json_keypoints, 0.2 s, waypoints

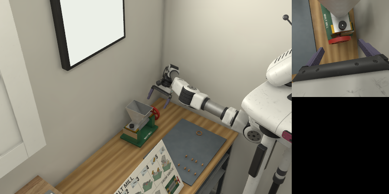R 896 39 158, 1 51 -86, 93 31 20, 110. Base. Camera -269 1091 1432, 61 -50 -62, -63 -78 1
{"arm": {"points": [894.3, -22.7, 261.6, 835.5, 18.7, 145.6, 956.6, 58.4, 171.2]}, "base": [0.0, 0.0, 0.000]}

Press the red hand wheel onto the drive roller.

{"done": true}
